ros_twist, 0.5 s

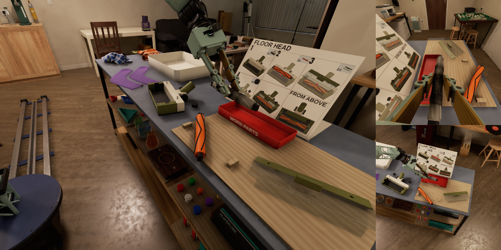R 970 -533 136, 3 -73 -68, -99 7 -12, 36. Base. Camera 486 -966 391, 47 68 -56, 83 -56 1

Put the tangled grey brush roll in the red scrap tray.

twist: {linear: {x: 0.075, y: -0.154, z: -0.038}, angular: {x: 0.01, y: 0.06, z: 0.11}}
gripper: {position: 0.020}
cmd_vel: {linear: {x: 0.000, y: 0.000}, angular: {z: 0.000}}
